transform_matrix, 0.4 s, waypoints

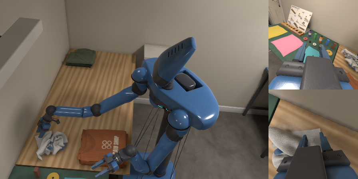R 789 -389 54, 50 3 -86, 7 -100 0, 44. L 577 189 288, 96 0 -28, 1 -100 0, 49. Base. Camera 802 796 1479, -42 -62 -66, -87 48 10
right matrix: 0.863 0.070 0.501 0.789 0.060 -0.998 0.035 -0.389 0.502 0.000 -0.865 0.054; gripper: 0.044
left matrix: 0.276 0.005 0.961 0.577 0.004 -1.000 0.004 0.189 0.961 0.003 -0.276 0.288; gripper: 0.049
base: 0.000 0.000 0.000

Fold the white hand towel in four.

right matrix: 0.863 0.070 0.501 0.799 0.061 -0.998 0.035 -0.387 0.502 0.000 -0.865 0.021
left matrix: 0.276 0.006 0.961 0.577 0.004 -1.000 0.005 0.189 0.961 0.002 -0.276 0.288
